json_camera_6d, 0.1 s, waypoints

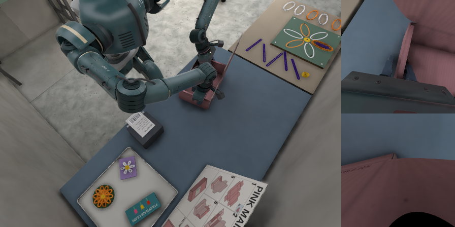R 141 -60 842, 3 44 90, -47 80 -38, 9. L 234 -250 957, 52 53 68, -42 84 -33, 26. Base. Camera 782, -4 -44 -90
{"right": {"position": [0.141, -0.060, 0.842], "rotation": [0.885, 0.405, -0.230, -0.465, 0.801, -0.378], "gripper": 0.009}, "left": {"position": [0.234, -0.250, 0.957], "rotation": [0.745, 0.113, -0.657, -0.422, 0.843, -0.334], "gripper": 0.026}, "base": [0.000, 0.000, 0.000]}

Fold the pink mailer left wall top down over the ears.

{"right": {"position": [0.142, -0.059, 0.843], "rotation": [0.885, 0.406, -0.229, -0.465, 0.803, -0.373], "gripper": 0.009}, "left": {"position": [0.238, -0.241, 0.981], "rotation": [0.728, 0.082, -0.680, -0.394, 0.862, -0.318], "gripper": 0.026}, "base": [0.000, 0.000, 0.000]}
